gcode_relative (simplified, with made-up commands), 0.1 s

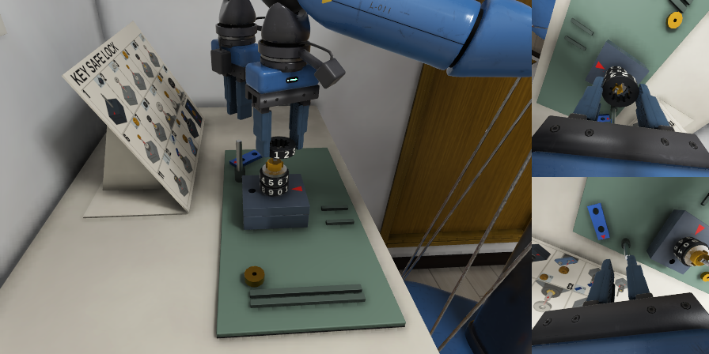R 578 -133 160, 0 1 -100, -61 79 1, 22. L 516 16 166, 1 1 -100, 92 39 1, 49. Base. Camera 576 501 426, -7 -83 -55, -100 7 1

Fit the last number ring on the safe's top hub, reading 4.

T1 G91 G1 X0.6 Y-0.8 Z-1.2
T2 G91 G1 X1.2 Y-4.0 Z-3.8 A-0.3 B0.2 C-0.2 S36.0
